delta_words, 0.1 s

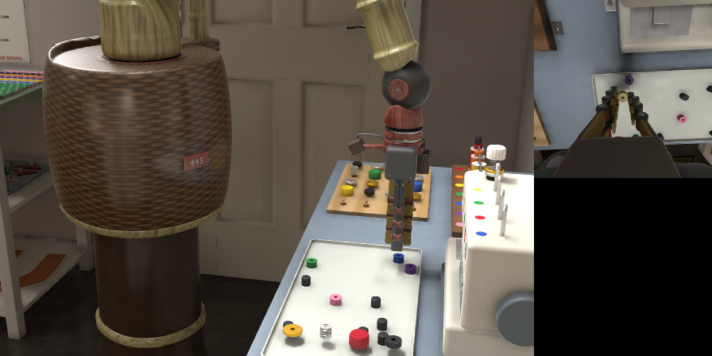R 232 545 1198, 0 100 -1, -24 -1 -97, 18. Base. Camera 608, 0 34 94, 100 1 0

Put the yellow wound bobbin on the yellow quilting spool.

R right 28 up 16 away 51 tipaway 0 close 3 B500500500
